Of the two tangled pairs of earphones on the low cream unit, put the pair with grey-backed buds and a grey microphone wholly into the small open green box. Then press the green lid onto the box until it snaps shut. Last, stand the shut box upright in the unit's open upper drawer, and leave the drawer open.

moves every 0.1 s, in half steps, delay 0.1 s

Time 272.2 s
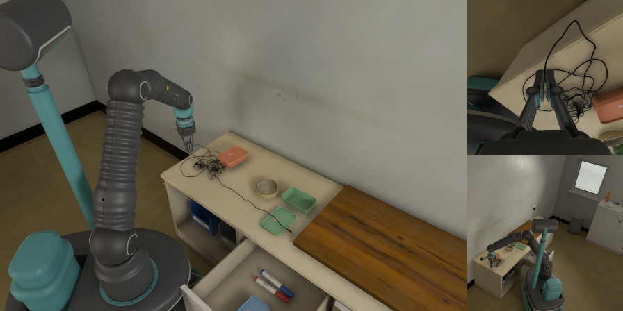C538 R445709533500600500594500534001e426600453

R505456454500458500500
R490460477498474499500
R477462497
R494494501
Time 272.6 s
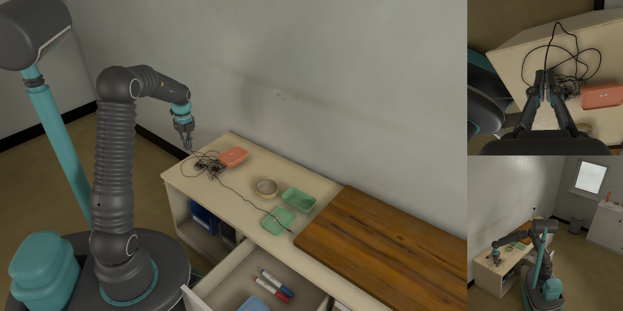C538 R445699524500600501580499560001e424593442

R516520495
R499500502
R469462511
R481478505
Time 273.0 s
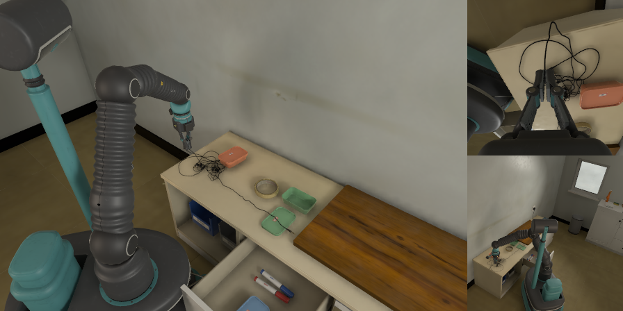C538 R445698524500600500580500561001e424593442

R512514494
R498498499
R469464511
R482480507
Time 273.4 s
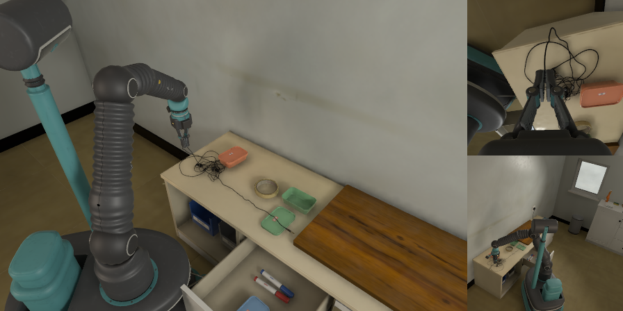C538 R443696525500600500580500560001e423593442

R512514497
R497496500
R464458510
R466458512
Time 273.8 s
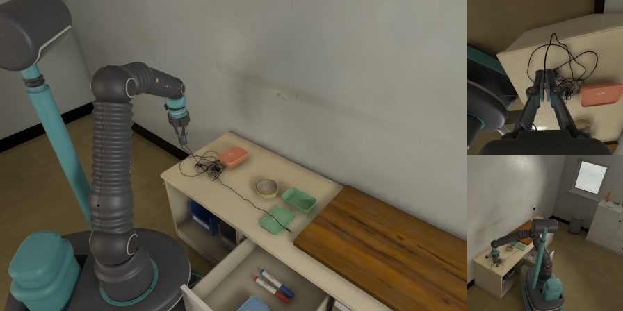C538 R441693526500600500580500560001e422593441

hold
R499500502
hold
hold
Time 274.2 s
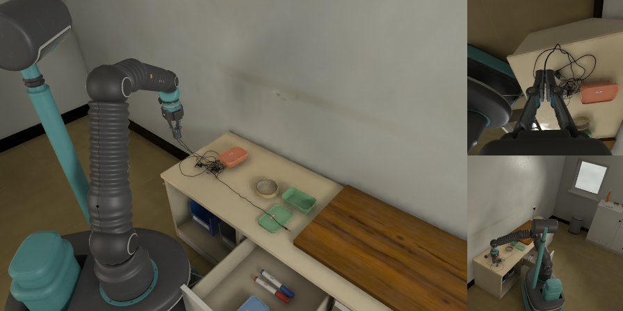C538 R436688527501600500580499561001e420592440

hold
hold
hold
hold
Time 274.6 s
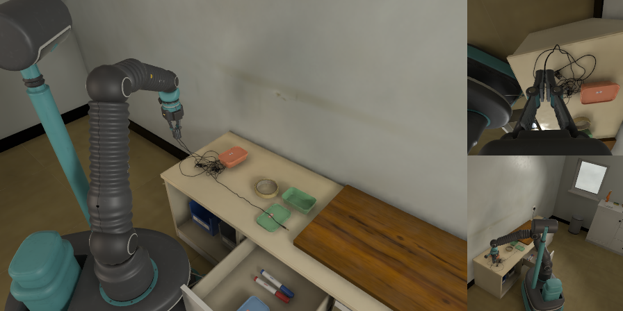C538 R436688527500600500580500561001e420592440

hold
hold
hold
hold
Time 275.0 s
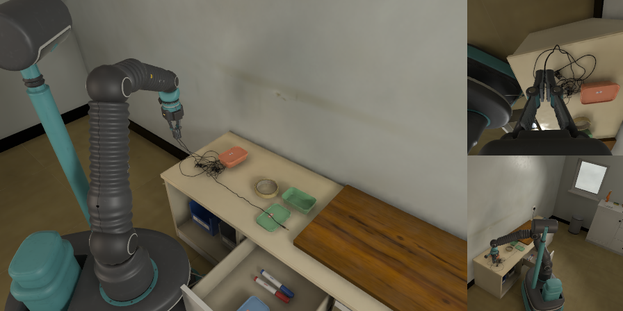C538 R436688527500600500580500561001e420592440

hold
hold
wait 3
R483506515500514500500
R469510527500526500500
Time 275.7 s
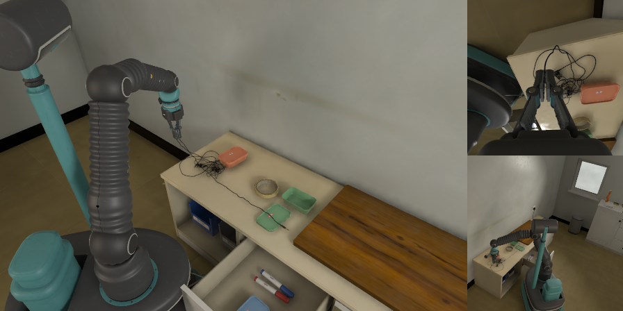C538 R436688528500600500580500560001e420592440

R488504509500528500500
R511494489502522501500
R489502511502518501500
R454516543500516500500
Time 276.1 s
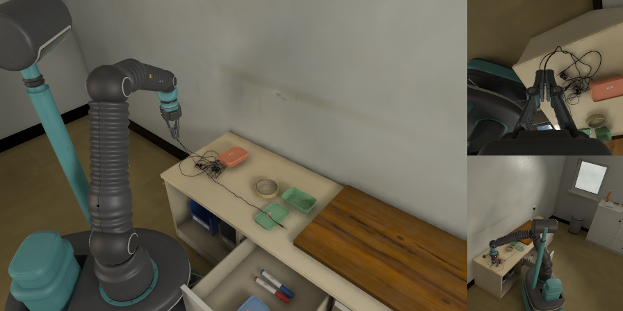C538 R434689529500600500590500544001e419592442

R469512527498518499500
R504498495500518500500
R489502511502518501500
R451520548502516501500
